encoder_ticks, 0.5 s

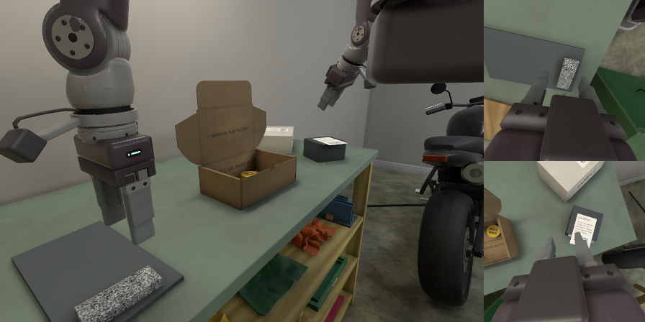R joints 17 6 53 123 6 -36 -17, 364 -297 221, 52 -23 -83, -16 -97 17, 40. L joints 37 36 46 84 9 14 -131, 352 397 110, 3 -2 -100, -100 -7 -3, 62. Torso joints 905. Base. Camera 39 517 285, 62 -72 -30, -76 -65 -2
2245,2119,2649,3447,2116,1634,1855,40,2467,2452,2568,3008,2146,2209,553,62,905,0,0,2048

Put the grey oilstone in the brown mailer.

2245,2119,2649,3448,2118,1633,1854,40,2508,2550,2553,2938,2054,2196,540,62,905,0,0,2048
